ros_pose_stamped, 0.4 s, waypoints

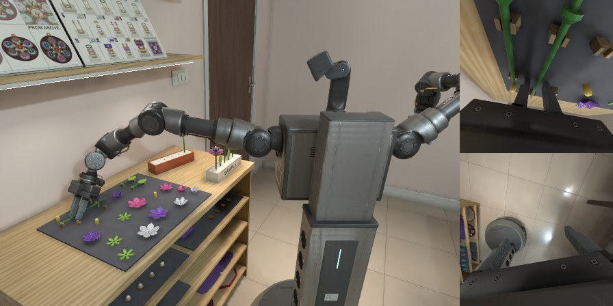R 361 -520 184, 0 0 -100, 0 -100 0, 110. L -20 924 23, -51 25 -82, -45 -89 1, 25. Base. Camera -932 370 654, 92 -1 -38, -1 -100 1
right_pose: {position: {x: 0.3609, y: -0.5198, z: 0.1839}, orientation: {x: 1.000, y: 0.000, z: 0.000, w: 0.000}}
right_gripper: {position: 0.1100}
left_pose: {position: {x: -0.0197, y: 0.9242, z: 0.0229}, orientation: {x: -0.928, y: 0.224, z: 0.290, w: 0.066}}
left_gripper: {position: 0.0246}
base: {forward: 0.0000, left: 0.0000, turn_left: 0.000}

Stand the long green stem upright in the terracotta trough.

right_pose: {position: {x: 0.3609, y: -0.5201, z: 0.1837}, orientation: {x: 1.000, y: 0.000, z: 0.000, w: 0.000}}
left_pose: {position: {x: -0.0197, y: 0.9238, z: 0.0229}, orientation: {x: -0.928, y: 0.224, z: 0.290, w: 0.066}}
left_gripper: {position: 0.0000}
